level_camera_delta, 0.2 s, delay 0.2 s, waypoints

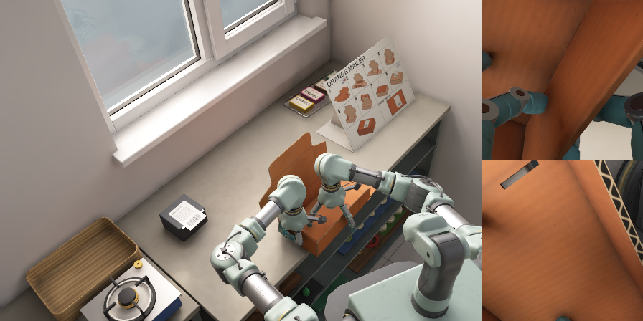R 150 1275 985, 4 100 -4, -26 -2 -96, 142, tips 0 -83 146, 70 41 147, -71 41 146. L 17 1261 903, 0 100 2, 24 2 -97, 11, tips 0 13 141, 12 -16 142, -7 4 137. Base. Camera 1291, -9 70 71, 99 13 0

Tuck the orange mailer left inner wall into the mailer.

R502513499497500498493t500504502i498500501m505500502 L502498499499499500501t500481489i470526474m519504486 B500500500
